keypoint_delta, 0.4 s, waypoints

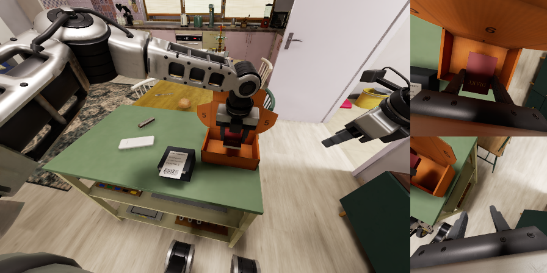R 352 255 266, -9 92 38, 88 -10 46, 50. L 94 320 337, 4 99 16, 98 -1 -21, 58. Base. Camera 429, 0 68 73, 100 0 0

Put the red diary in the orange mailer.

R500500500 L505539514493500504505498502 B500500500
